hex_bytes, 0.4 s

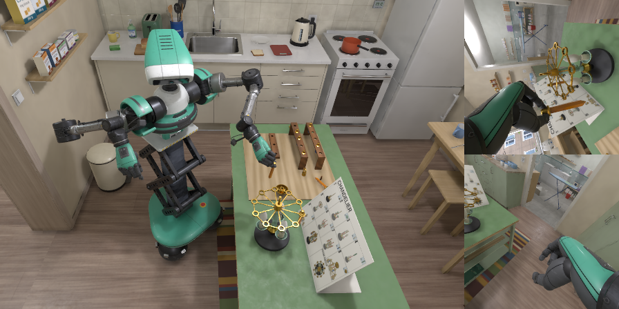R -333 897 846, 24 97 8, 29 1 -96, 16, tips 15 25 125, 15 68 125, 6 44 74, -10 40 66, -21 38 59. L 222 946 972, 78 63 -3, 4 0 100, 2, tips 15 -34 124, 17 -56 126, 7 -45 63, -10 -42 56, -21 -42 51. Base. Camera 1278, 3 68 73, 100 -4 0

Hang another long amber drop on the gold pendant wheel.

800800800800800800D6580080080080080080080080080080080080080080080055D5979788DA74788EFFF800800800800800800800800800800800800800800800800800800
